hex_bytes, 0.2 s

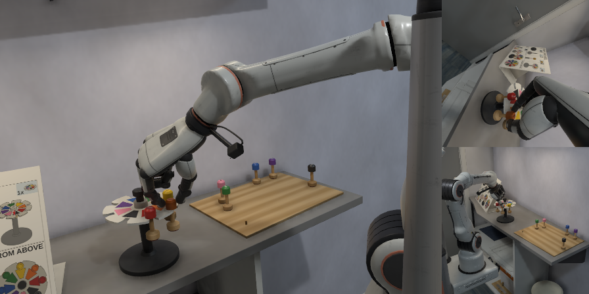R -143 307 752, -9 88 46, -98 1 -22, 8, tips 21 45 177, 22 87 179, 9 62 105, -14 57 94, -31 55 85. Base. Camera 469, -2 26 97, 100 10 0

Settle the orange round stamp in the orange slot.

800800800800800800FFF80D8157EB8057E87ED8017FF7ED8017FF7EF800800800800800800
